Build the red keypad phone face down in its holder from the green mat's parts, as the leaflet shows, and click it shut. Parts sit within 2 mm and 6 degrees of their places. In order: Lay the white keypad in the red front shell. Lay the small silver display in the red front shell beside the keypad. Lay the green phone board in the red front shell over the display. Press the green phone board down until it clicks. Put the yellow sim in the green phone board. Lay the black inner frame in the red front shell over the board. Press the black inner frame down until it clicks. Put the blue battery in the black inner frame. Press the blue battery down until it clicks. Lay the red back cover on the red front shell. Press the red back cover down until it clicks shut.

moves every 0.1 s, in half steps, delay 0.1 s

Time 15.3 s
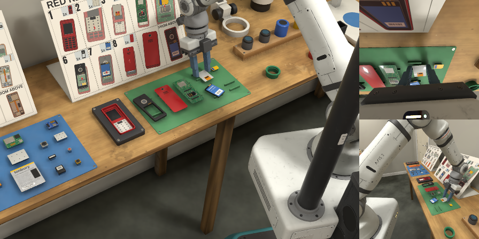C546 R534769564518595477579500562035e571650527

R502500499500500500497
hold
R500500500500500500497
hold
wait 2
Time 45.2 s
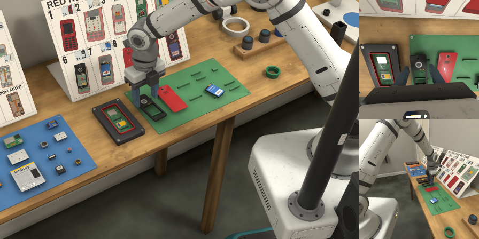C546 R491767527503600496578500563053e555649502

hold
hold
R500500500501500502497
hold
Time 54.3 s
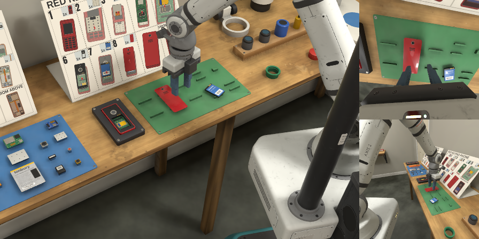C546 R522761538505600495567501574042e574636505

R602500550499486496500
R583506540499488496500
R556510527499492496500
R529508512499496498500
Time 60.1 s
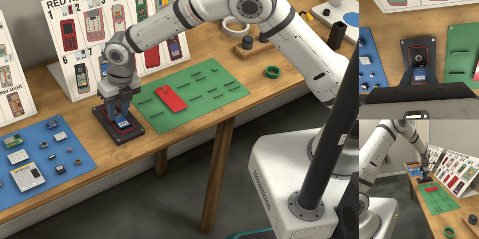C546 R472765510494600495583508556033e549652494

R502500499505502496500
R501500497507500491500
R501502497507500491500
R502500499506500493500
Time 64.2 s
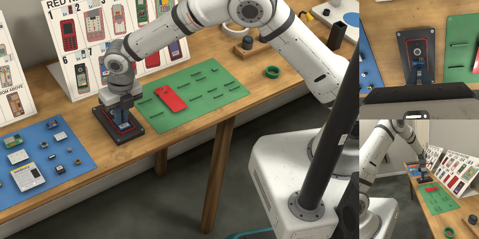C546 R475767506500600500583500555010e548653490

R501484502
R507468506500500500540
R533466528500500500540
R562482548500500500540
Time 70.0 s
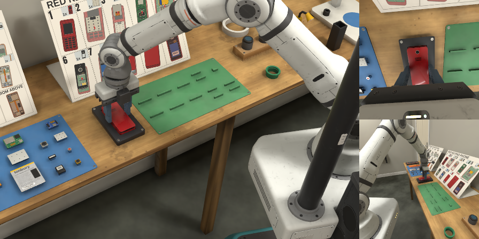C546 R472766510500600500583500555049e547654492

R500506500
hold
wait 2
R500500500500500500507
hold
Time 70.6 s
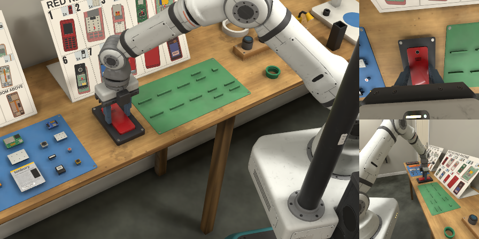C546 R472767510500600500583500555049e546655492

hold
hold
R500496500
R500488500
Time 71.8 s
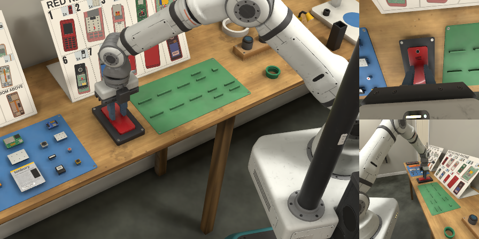C546 R472765510500600500583500555024e547654492

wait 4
R502502499
R502508499
R500510500
hold
hold
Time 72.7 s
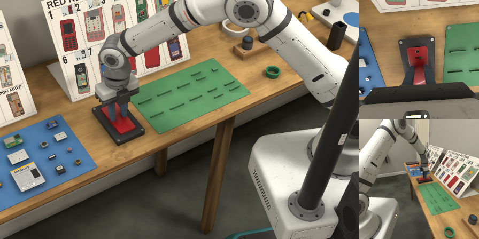C546 R472766510500600500583500555024e547654492

R500514500
R500522500
R500532500
R500538500
R500540500
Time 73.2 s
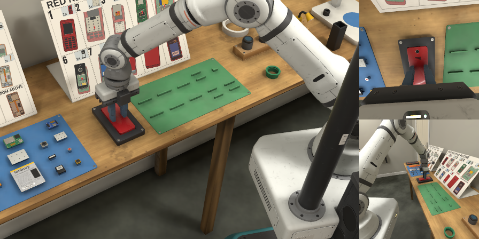C546 R472766510499600500583501555024e546655492

R500538500
R500530500
R500520500
R500510500499500498500
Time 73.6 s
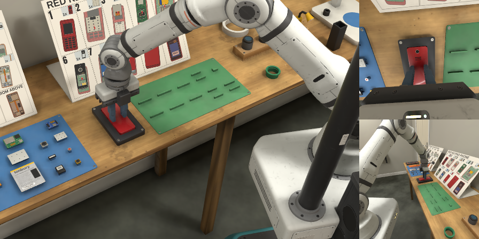C546 R472766510500600500583500555024e546655492

R500502500
hold
R500502500
hold
hold
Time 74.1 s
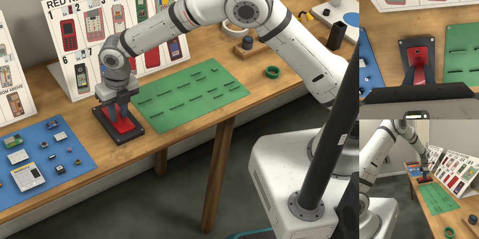C546 R472766510500600500583500555024e546655492

R500476500
R499450498500500500540
R506416489500500500540
R514402477500500500540
R517412474500500500540
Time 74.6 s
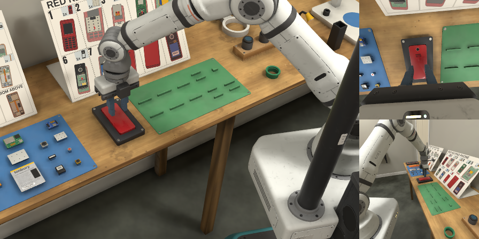C546 R473755508500600500583500555037e553648490

R514436477500500500538
R508468488
hold
hold
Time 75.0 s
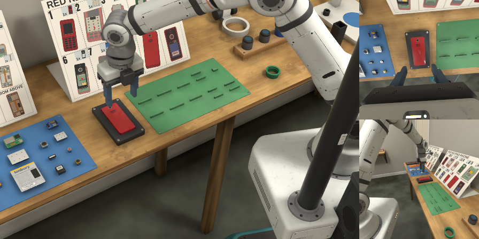C546 R476743504500600500583500555073e557643488

R500500500
hold
hold
hold
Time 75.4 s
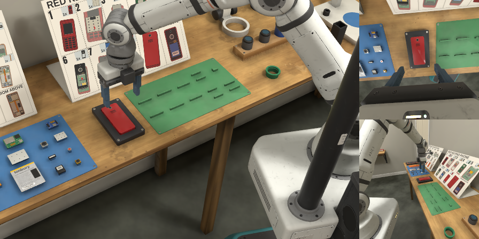C546 R476743504500600500583500555080e557643488

hold
hold
hold
hold
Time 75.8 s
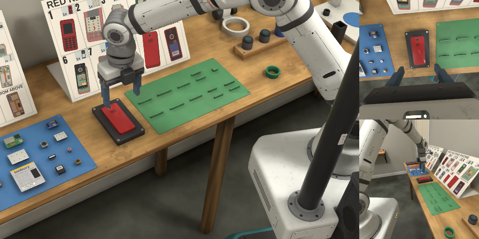C546 R476743504500600500583500555080e557643488

hold
hold
hold
hold
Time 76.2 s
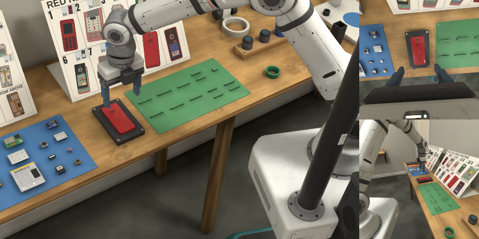C546 R476743504500600500583500555080e557643488

done
